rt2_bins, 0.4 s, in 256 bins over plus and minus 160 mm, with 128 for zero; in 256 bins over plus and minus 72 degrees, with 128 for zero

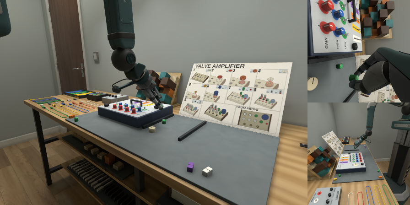R 509 -283 104, 7 -55 -84, 100 8 3, 4, tips 15 33 125, 15 60 126, 7 44 63. Base. Camera -104 -406 266, 94 23 -23, 24 -97 -1

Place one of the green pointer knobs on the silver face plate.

0 176 184 132 128 128 145 255 128 128 128 128 128 128 128 128 128 128 128 128
